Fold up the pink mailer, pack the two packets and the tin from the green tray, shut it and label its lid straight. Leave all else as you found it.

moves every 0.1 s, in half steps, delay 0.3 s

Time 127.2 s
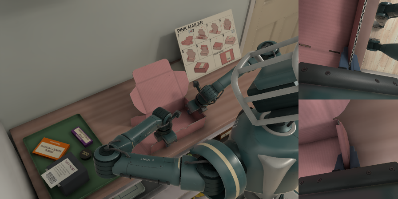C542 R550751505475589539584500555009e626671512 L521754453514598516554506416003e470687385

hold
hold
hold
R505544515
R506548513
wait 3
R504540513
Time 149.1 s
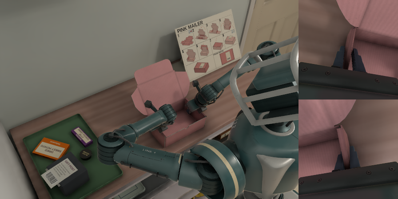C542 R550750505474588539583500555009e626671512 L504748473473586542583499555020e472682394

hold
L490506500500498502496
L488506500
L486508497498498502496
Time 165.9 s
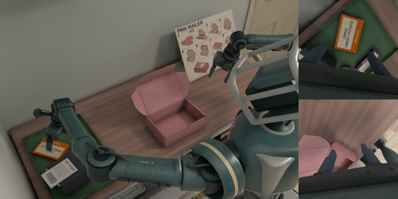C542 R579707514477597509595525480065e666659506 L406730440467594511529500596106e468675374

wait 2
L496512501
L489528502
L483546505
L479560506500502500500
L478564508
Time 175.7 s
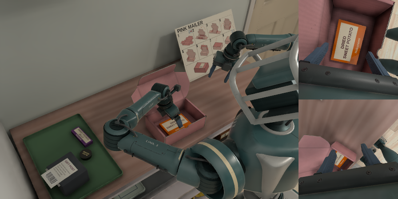C542 R579707514477597509595525480065e666659506 L528739480529594519556500417098e476678404

L412488449496452501500e473484416
L405496444494450501495e477488412
L405496444494450501500
L407498444494452501495
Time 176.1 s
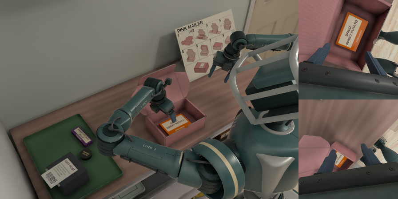C542 R579707514477597509595525480065e666659506 L517729472524594523572498431090e473672395

L406498448494452501500
L403498454494450501496
L405498462494452501500
L404498470494450501495
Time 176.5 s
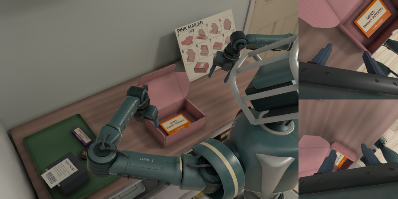C542 R579707514477597509595525480065e666659506 L496728460514596526592496462080e469671376

L402500480494452501500e502496480
L398502489494452501496e501494494
L396502501496452501500e500494512
L394502511496452501495
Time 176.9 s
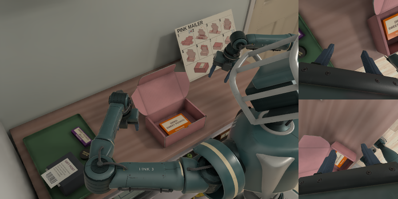C542 R579707514477597509595525480065e666659506 L476727452505597525600496498071e469673364

L394504521494452501500
L395506528494450501494
L399506530496452501500
L405504529496456501500
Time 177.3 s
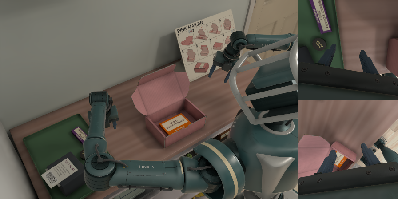C542 R579707514477597509595525480065e666659506 L453728451496598521594497534062e469671365

L429504523498466502500
L454502516498478502500
L476502508
L493500503500498502500
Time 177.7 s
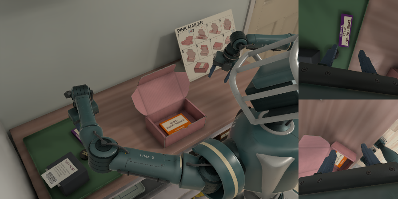C542 R579707514477597509595524480065e666659506 L432729457490598515577499564056e469672379

hold
hold
hold
hold
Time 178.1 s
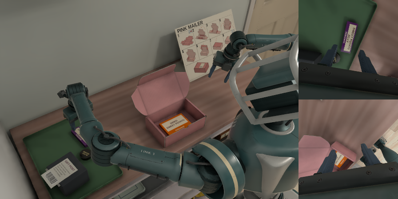C542 R579707514477597509595524480065e666659506 L427730458488598513572500569056e470672385

L497512504
L495528505
L493550507
L490564508
L490568508
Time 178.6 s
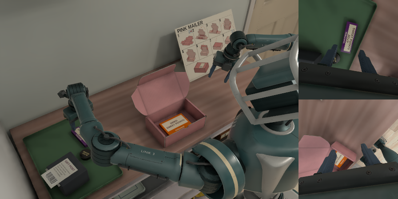C542 R579707514477597509595525480065e666659506 L427730458488598513573500569056e470672386

L492564509
L493552507
L495540505
L497530506
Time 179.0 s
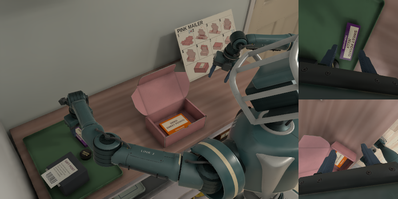C542 R579707514477597509595524480065e666659506 L425743460488598513573500569056e471678389

L497526504
L498514502
hold
hold
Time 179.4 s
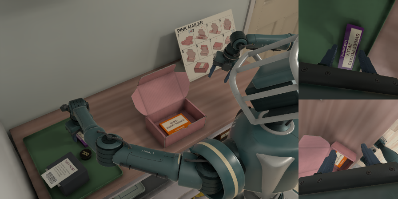C542 R579707514477597509595525480065e666659506 L424752461488598513573500569056e471683393

L500500500500500500497
L500500500
L500500500500500500497
hold
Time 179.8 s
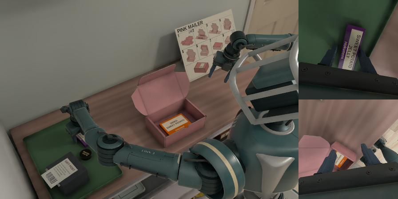C542 R579707514477597509595525480065e666659506 L424754461488598513573500569056e472684393

L500500500500500500497
hold
L500500500500500500497
hold
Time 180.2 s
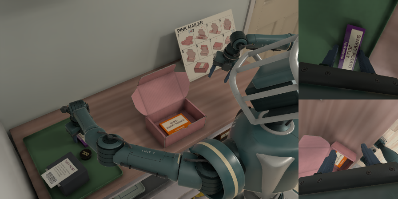C542 R579707514477597509595525480065e666659506 L424754461488598513573500569051e472684393

L500500500500500500497
hold
L500500500500500500497
hold
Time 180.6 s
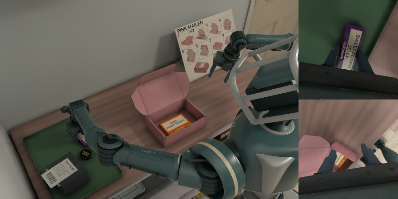C542 R579707514477597509595525480065e666659506 L424754461488598513573500569045e472684393

L500500500500500500497
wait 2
L500482500
L500460500
L500430500
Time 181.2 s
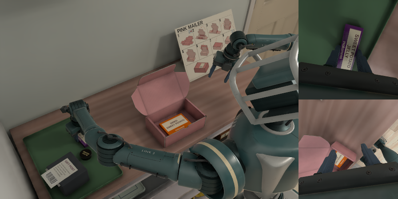C542 R579707514477597509595524480065e666659506 L424754461488598513573500569040e472684393

L502410498
L511406494500502500500e497448481
L525418488500508500500e496452469
L555446480500524500500e490470443
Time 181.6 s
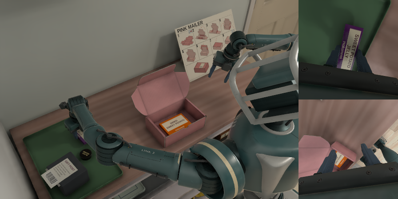C542 R579707514477597509595524480065e666659506 L424746461488598513573500569040e471680392

L583474470500538500500
L600490465500544500500
L604494464498546500500
L606496467498548500500
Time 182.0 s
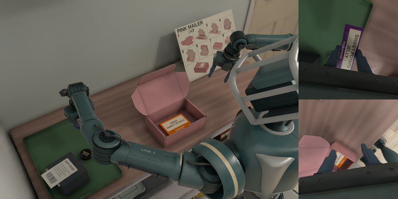C542 R579707514477597509595525480065e666660506 L430729459489598514578500562040e470671384

L605496472500548498500
L605496483500546498500
L605498493498546500500
L605500505498546500500
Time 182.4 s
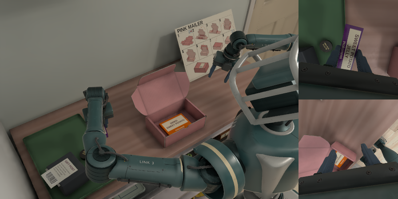C542 R579707514477597509595524480065e666660506 L452727452493598517594501533040e469671369

L601500515500546500500e501490527
L597500526500546498500e503484541
L595500534500546498500e504490556
L596502544498546500500e506494568
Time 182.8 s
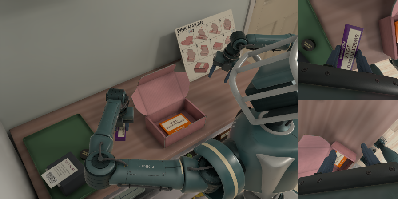C542 R579707514477597509595524480065e666660506 L475727451500598518600501499040e469671367

L595504550500546500500e512494579
L595502556500546500500e518496589
L595502558500546500500e526496592
L597502559500546500500e534494594
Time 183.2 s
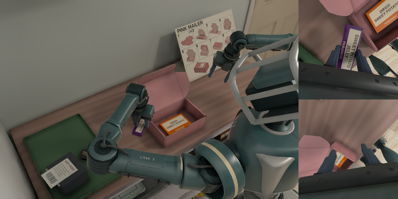C542 R579707514477597509595524480065e666659506 L495727458506598516594500465040e470668378

L593504556500544500500
L582512550500542498500
L570524541500538498500
L546544529502524500500
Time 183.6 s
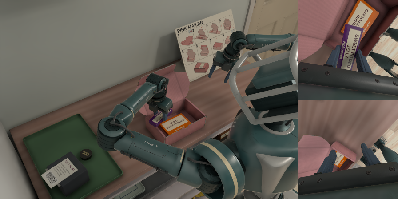C542 R579707514477597509595524480065e666659506 L515727472511599513576500435040e475667398

L521560516502508500500
L507572505
L502572502
L500556500
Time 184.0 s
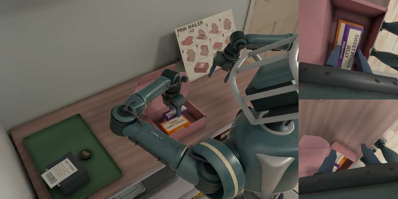C542 R579707514477597509595524480065e666659506 L530733481514598510556500417040e482670413

L500538500
L498526500
L498522500
L500512500
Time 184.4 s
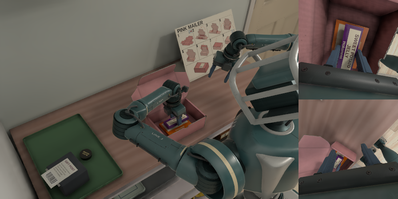C542 R579707514477597509595524480065e666659506 L531747482515598510556500417040e483678415

hold
hold
L500500502500500500500
hold
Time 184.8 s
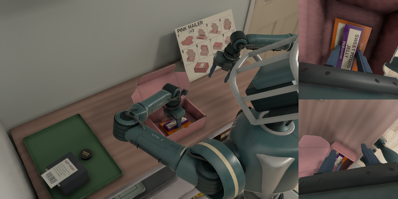C542 R579707514477597509595525480065e666659506 L531751482515598510556500417040e483680415

hold
hold
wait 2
L500502500500500500514
hold
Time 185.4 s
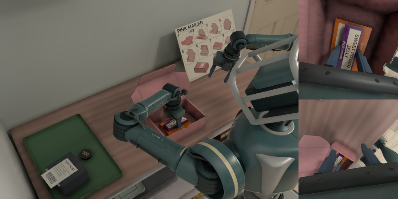C542 R579707514477597509595525480065e666660506 L531751482515598510556500417040e483680415

hold
hold
L500498500
L500490498
L500480498
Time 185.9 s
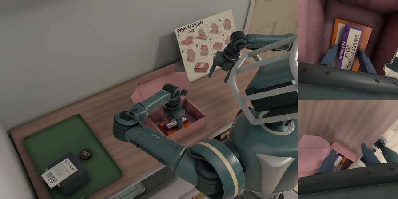C542 R579707514477597509595525480065e666659506 L531751482515598510556500417054e483680415

L500454498
L500426498
L491414494
L478422488498498502500
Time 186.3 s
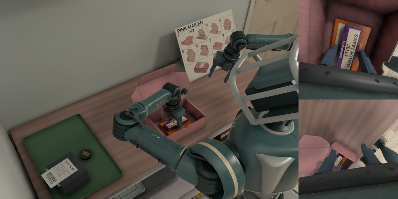C542 R579707514477597509595524480065e666659506 L531749482515598510556500417054e482679415

L454448475498492502500
L429472465497488504500
L412490457495486503500
L407496452495486503505e468494431
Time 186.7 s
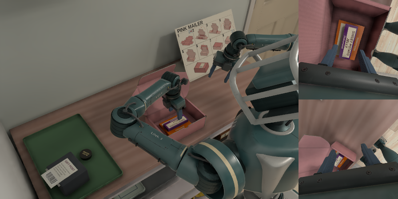C542 R579707514477597509595525480065e666660506 L529733480515598510557500418054e481671412

L407498452495486503500e471494427
L405496452495486503500
L405496452495484503500
L407498454497484504500
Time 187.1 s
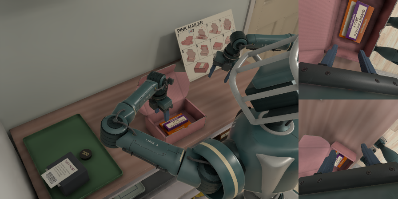C542 R579707514477597509595525480065e666660506 L512729471512599509564499424059e474669399

L409498455497486504500
L410498457495486505504
L412498461495486505500
L411500463495486503500e497498461
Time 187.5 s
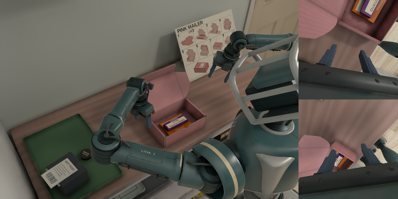C542 R579707514477597509595525480065e666659506 L492728460509599507573499431059e470670384

L405502462497486504500
L397500463497486504500
L395504464495486503500
L396506469495484503506
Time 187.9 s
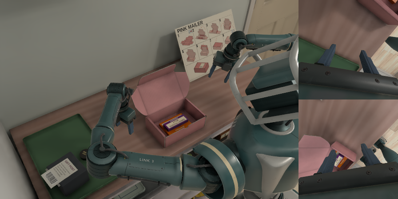C542 R579707514477597509595525480065e666659506 L473728451506600505579498439063e469671374

L401506472497486506500
L407504475497486506500
L422504480497488504500
L448504486498492502500
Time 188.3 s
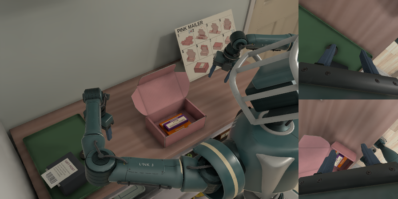C542 R579707514477597509595525480065e666659506 L451729443503600502586498449067e469672369

L473502493
L490500498
hold
hold
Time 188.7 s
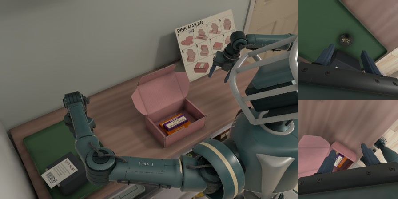C542 R579707514477597509595525480065e666659506 L434729437501600500590499456069e469673371

hold
L498514498
L498530498e501502496
L497550495
L498560498
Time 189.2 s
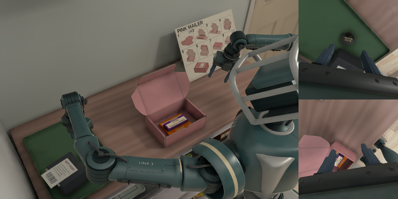C542 R579707514477597509595525480065e666659506 L433730437501600500590499456069e469673371

L498568498
L498566500
L500554500
L500542500
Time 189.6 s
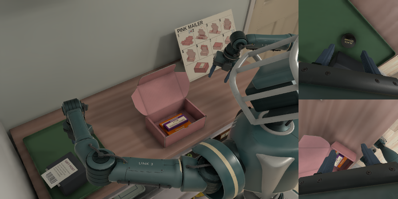C542 R579707514477597509595524480065e666660506 L433739436501600500590499456069e468676371

L500532500
L500526502
L500516500
hold
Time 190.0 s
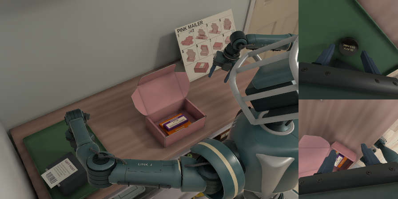C542 R579707514477597509595525480065e666660506 L433751436501600500590499456069e468680372

hold
L500498500500500500497
hold
L500500500500500500497
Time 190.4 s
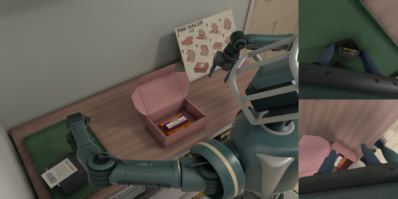C542 R579707514477597509595525480065e666660506 L433755436501600500590499456069e468682373

hold
L500500500500500500497
hold
L500500500500500500497
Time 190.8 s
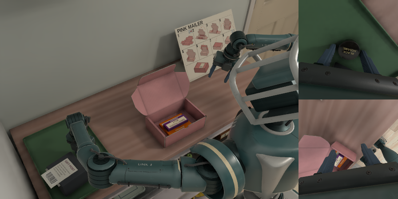C542 R579707514477597509595525480065e666660506 L433754436501600500590500456064e468681373

hold
L500500500500500500497
hold
L500500500500500500497
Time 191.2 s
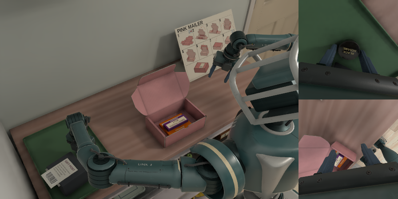C542 R579707514477597509595524480065e666660506 L433754436501600500590500456058e468681373

hold
L500500500500500500497
hold
L500500500500500500497
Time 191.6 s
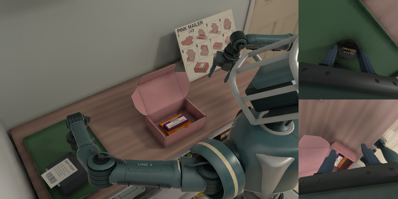C542 R579707514477597509595525480065e666660506 L433754436501600500590499456051e468681373

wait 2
L500482500
L500458500
L500426500
L502406498
L513406504500502500500
L530420512500504500500
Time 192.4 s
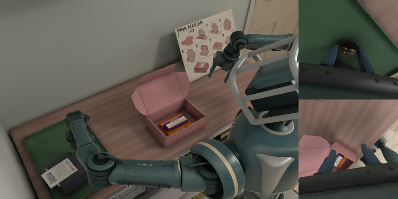C542 R579707514477597509595524480065e666660506 L433750436501600500590500456050e468680372

L560454525500508500500e502476500
L587482536500514500500e501484506
L602496543498516500500e501492514
L605500546498516500500e504490525
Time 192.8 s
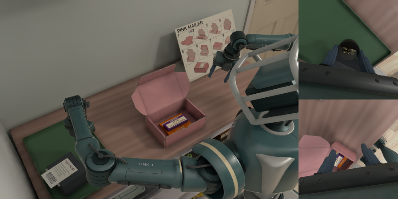C542 R579707514477597509595524480065e666660506 L436732437500600500589500455050e468674370

L605500546500516500500
L605498546500516500500
L603498545500516498500
L606500544500516498500
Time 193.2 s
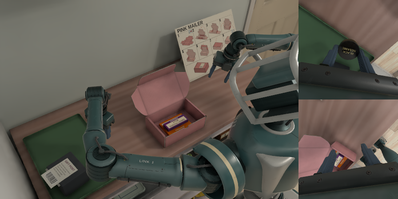C542 R579707514477597509595524480065e666660506 L456729447500600500584500445050e469671373

L606500544500516500500
L606498544500516500500
L604498543500514498500
L604500543500514498500e527488572
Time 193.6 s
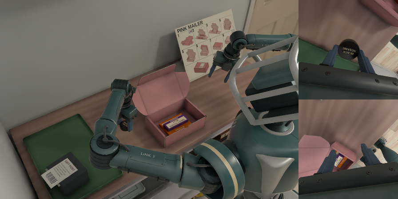C542 R579707514477597509595525480065e666660506 L478729457500600500577500436050e470670383

L605500546500516500500e533486575
L603498545500516500500e539490576
L602500545500516500500
L600502543500516500500
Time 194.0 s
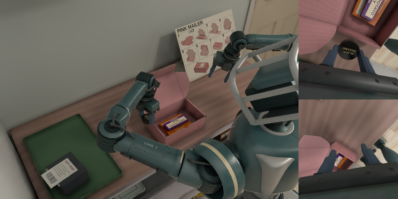C542 R579707514477597509595524480065e666660506 L500729467500600500569500428050e474668397

L583516536500512500500
L564534526500510498500
L534554514
L511566506
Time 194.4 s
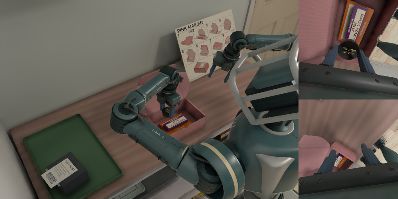C542 R579707514477597509595524480065e666660506 L522729478500600500560500420050e483667414

L502560502
L500542502
L500530500
L500524500
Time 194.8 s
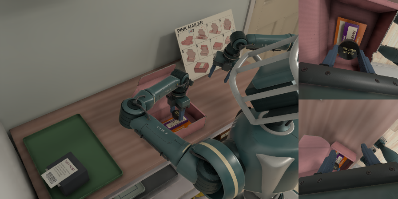C542 R579707514477597509595524480065e666660506 L531739482500600500556500417050e488672422

L500514500
hold
hold
L500500500
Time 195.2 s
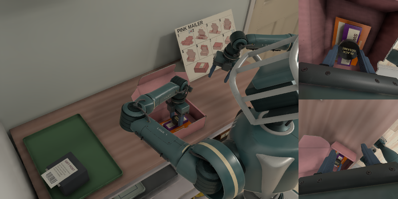C542 R579707514477597509595525480065e666660506 L531747482501600500556500417050e488676422

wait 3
R486498512503482505500
R473496526508460512500 L500500500500500500514
R464496532509446516500
R461494536511440518500 L500498500
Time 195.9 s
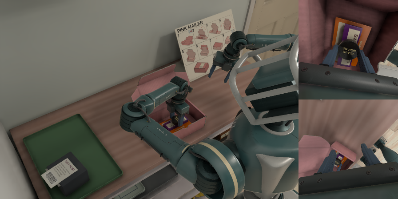C542 R579707514477597509595524480065e666660506 L531747482501600500556500417050e488676422

R459494537512438521500 L500486500
R459494537512436521500 L498468500
R459494535512436521500 L498442500
R459494535512436521500 L492422499
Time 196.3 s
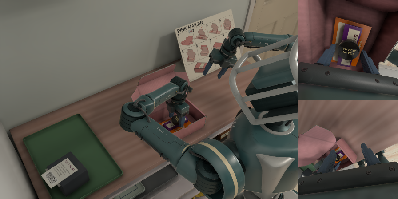C542 R572706520464593504592534516065e665663507 L531747482501600500556500417064e488676422

R461494536513438519500e463516514 L474424497501488492500
R461492534513436519500e453512514 L452434497503476484500
R464494530513442519500 L429450497504466476500
R473496524510454514500 L417460497507460473500
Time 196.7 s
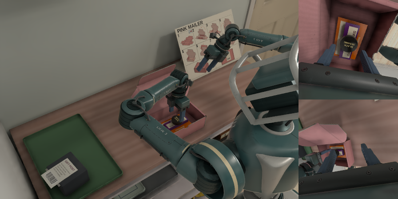C542 R563704528451587492568544558065e660668510 L530735482501600500556500417064e488671421

R485498514507474507500 L411464498507456471500
R495498503504490503500 L409464497505456470500
L407462497505456470500
L411462498507458473500
